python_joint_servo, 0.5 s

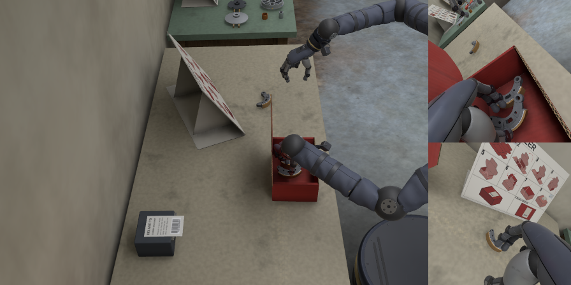R joints 39 72 -43 108 57 -60 33, 535 -381 145, -1 0 -100, 100 2 -1, 50, tips 15 14 124, 24 79 125, 6 79 125, -10 40 67, -21 39 59. L joints 46 10 -43 71 63 -76 -48, 568 -8 52, 0 0 -100, -11 99 0, 34, tips 15 -22 125, 24 -71 125, 7 -70 125, -10 -43 59, -22 -41 53. Torso joints 697. Base. Camera 662 1127 1251, 10 -72 -69, -100 -7 -7
right.servo_j([0.673, 1.257, -0.748, 1.882, 0.996, -1.040, 0.577])
right.gripper.move(0.050)
right.move_thumb(0.015, 0.014, 0.124)
right.move_index(0.024, 0.079, 0.125)
right.move_middle(0.006, 0.079, 0.125)
right.move_ring(-0.010, 0.040, 0.067)
right.move_little(-0.021, 0.039, 0.059)
left.servo_j([0.805, 0.176, -0.749, 1.240, 1.107, -1.329, -0.846])
left.gripper.move(0.034)
left.move_thumb(0.015, -0.022, 0.125)
left.move_index(0.024, -0.071, 0.125)
left.move_middle(0.007, -0.070, 0.125)
left.move_ring(-0.010, -0.043, 0.059)
left.move_little(-0.022, -0.041, 0.053)
torso.move(0.697)
base.move(0.000, 0.000, 0.000)

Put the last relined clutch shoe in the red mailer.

right.servo_j([0.778, 0.961, -0.776, 1.509, 0.697, -1.159, 0.790])
right.gripper.move(0.041)
right.move_thumb(0.015, 0.021, 0.124)
right.move_index(0.024, 0.074, 0.125)
right.move_middle(0.006, 0.075, 0.125)
right.move_ring(-0.010, 0.040, 0.066)
right.move_little(-0.021, 0.040, 0.059)
left.servo_j([0.815, 0.245, -0.719, 1.538, 1.120, -1.482, -0.617])
left.gripper.move(0.033)
left.move_thumb(0.015, -0.022, 0.124)
left.move_middle(0.006, -0.071, 0.125)
left.move_ring(-0.010, -0.042, 0.064)
left.move_little(-0.021, -0.039, 0.059)
